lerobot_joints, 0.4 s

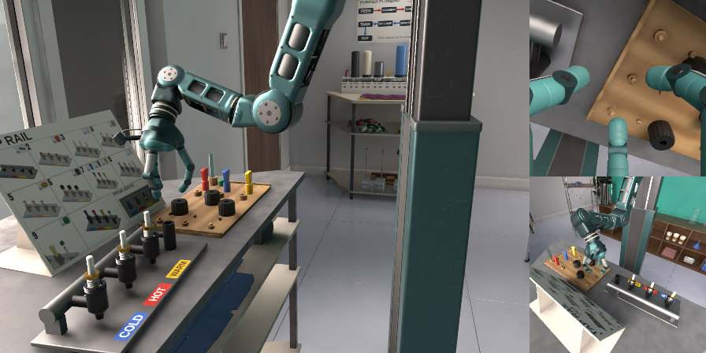R joints 14 14 95 42 -107 100, 460 -20 116, 0 1 -100, -18 -98 -1, 54, tips 0 -36 153, 30 18 152, -30 18 153. Torso joints 741. Base. Camera 43 930 439, 18 -94 -29, -98 -18 -3
{"j1.pos": 13.9, "j2.pos": 14.5, "j3.pos": 94.6, "j4.pos": 42.5, "j5.pos": -106.6, "j6.pos": 100.3, "grip.pos": 36, "thumb_x.pos": 0.0, "thumb_y.pos": -35.6, "thumb_z.pos": 153.0, "index_x.pos": 30.4, "index_y.pos": 17.5, "index_z.pos": 152.4, "middle_x.pos": -30.4, "middle_y.pos": 17.5, "middle_z.pos": 152.8, "t1.pos": 740.6, "forward.pos": 0.0, "left.pos": 0.0, "turn_left.pos": 0.0}

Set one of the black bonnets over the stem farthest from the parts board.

{"j1.pos": 25.8, "j2.pos": 22.1, "j3.pos": 77.9, "j4.pos": 40.0, "j5.pos": -110.6, "j6.pos": 81.0, "grip.pos": 36, "thumb_x.pos": 0.0, "thumb_y.pos": -35.7, "thumb_z.pos": 153.0, "index_x.pos": 30.6, "index_y.pos": 17.4, "index_z.pos": 152.4, "middle_x.pos": -30.5, "middle_y.pos": 17.4, "middle_z.pos": 152.7, "t1.pos": 740.6, "forward.pos": 0.0, "left.pos": 0.0, "turn_left.pos": 0.0}
